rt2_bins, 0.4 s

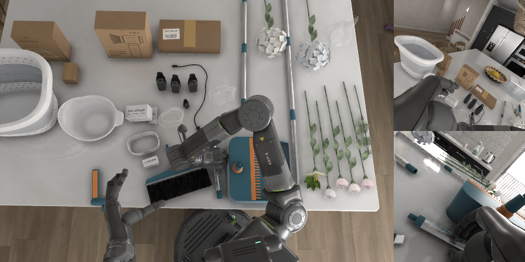R 335 -229 938, -2 -19 -98, -64 -75 16, 28, tips 16 25 124, 21 68 126, 4 68 126, -13 69 121, -28 71 109. L 349 39 1384, 11 -86 -50, -99 -15 4, 96, tips 15 12 123, 21 -106 124, 4 -106 125, -13 -107 122, -28 -104 102. Camera 202 10 2171, 19 -20 -96, -70 -72 1

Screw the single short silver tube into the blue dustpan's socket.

0 128 129 127 138 121 136 191 128 130 128 128 126 128 128 127 127 128 127 128 128 127 128 128 128 128 128 128 128 0 128 128 128 128 128 128 128 128 128 128 128 128 128 128 128
